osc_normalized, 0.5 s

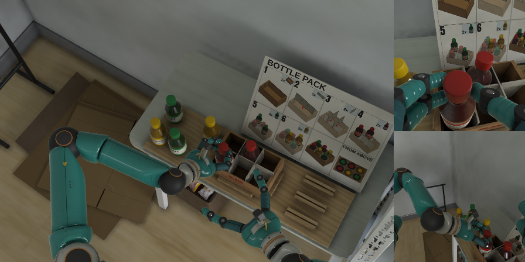R 385 -49 455, 47 85 -24, 88 -48 3, 126, tips 0 -75 146, 12 74 147, -12 74 147. L 576 80 176, 79 -22 -57, -28 -96 -2, 21, tips 0 18 144, 12 -21 146, -12 -19 146. Camera 2 -255 1768, 34 25 -91, 45 -89 -7

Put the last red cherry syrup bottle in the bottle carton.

[0.000, 0.000, 0.000, 0.000, 0.000, 0.000, -1.00, 0.000, 0.000, 0.000, 0.000, 0.000, 0.000, 0.000, 0.000, 0.000, 0.000, 0.004, -0.222, 0.012, -0.002, -0.001, 0.90, 0.000, 0.000, 0.000, 0.000, 0.000, 0.000, 0.000, 0.000, 0.000]
